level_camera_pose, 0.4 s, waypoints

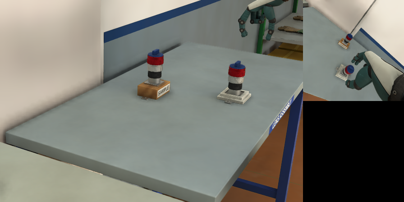R 342 333 1461, 0 100 0, -87 0 50, 61, tips 15 9 124, 24 85 125, 6 85 125, -10 41 66, -22 39 60. Base. Camera 575, 2 36 93, 100 -4 0
R586583615500600500413500550061t500500500i500500500m500500500r500500500l500500500 B500500500

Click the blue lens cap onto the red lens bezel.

done
